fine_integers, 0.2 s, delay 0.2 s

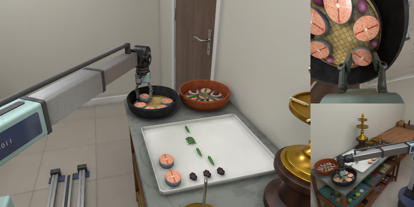R 835 -557 48, 0 0 -100, 33 94 0, 53. Base. Camera -326 -384 647, 86 -17 -48, -21 -98 -3
83528,-55669,4760,5314,30957,-57,5334,0,0,0

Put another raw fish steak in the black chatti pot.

83529,-55669,3490,5309,30945,-67,5136,-13,0,0
